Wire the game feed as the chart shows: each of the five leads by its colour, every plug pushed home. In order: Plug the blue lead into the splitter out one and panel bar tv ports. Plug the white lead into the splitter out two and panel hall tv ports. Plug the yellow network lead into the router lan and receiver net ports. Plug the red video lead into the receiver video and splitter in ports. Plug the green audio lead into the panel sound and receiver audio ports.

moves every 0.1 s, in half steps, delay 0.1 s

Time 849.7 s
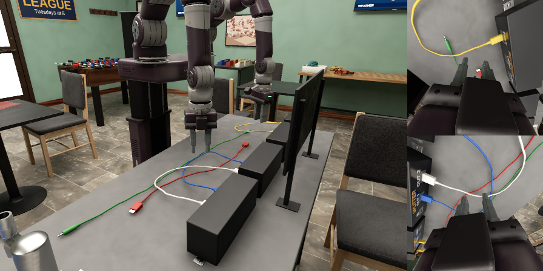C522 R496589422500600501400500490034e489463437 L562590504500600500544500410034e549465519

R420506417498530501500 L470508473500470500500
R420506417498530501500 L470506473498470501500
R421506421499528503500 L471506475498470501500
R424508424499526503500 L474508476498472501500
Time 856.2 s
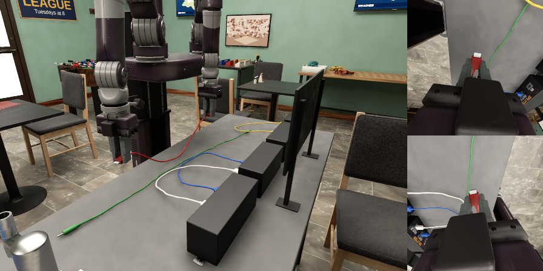C522 R445584401500600500403500526020e447461426 L508584505500600499582500443020e508457507

R578480560502466499500 L539480496500538500500
R579482562502466499500 L541482495500540500500
R579482562502466499500 L539482496500538500500
R580482564502466499500e563478525 L541482495499538498500e523488528
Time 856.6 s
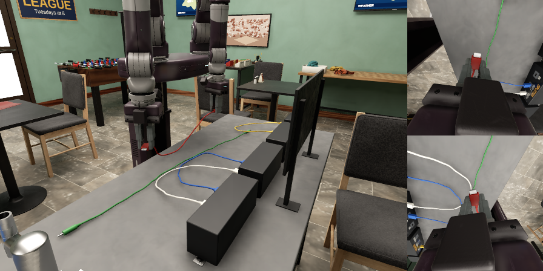C522 R461580412499600499400499503020e459455432 L515580504500600500564500423020e514453510

R579482562501466497500e565478525 L541482495499538498500e519488533
R580482564501466497500 L540480493500538500500e521490528
R581486561502466499500 L540482493500540500500e522490519
R583492556500466500500 L544490492500540500500e527498509
